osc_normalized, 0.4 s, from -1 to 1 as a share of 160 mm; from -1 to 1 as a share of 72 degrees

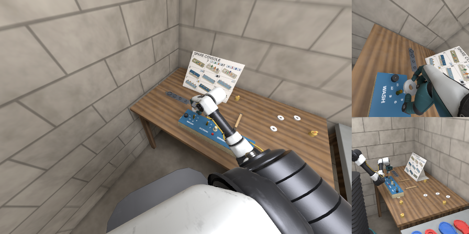R 454 -356 137, 0 1 -100, 100 2 0, 23, tips 17 21 107, 16 72 108, 6 45 64, -10 42 57, -22 42 52. Base. Head -25 52. Camera 60 -37 704, 55 -26 -79, -42 -91 0

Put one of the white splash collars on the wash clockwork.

[-0.004, -0.004, -0.078, 0.000, 0.000, 0.000, 0.84, 0.000, 0.000, 0.000, 0.000, 0.000, 0.000, 0.000, 0.000, 0.000, 0.000, 0.000, 0.000, 0.000, 0.000, 0.000, 0.000, 0.000, 0.000, 0.000, 0.000]
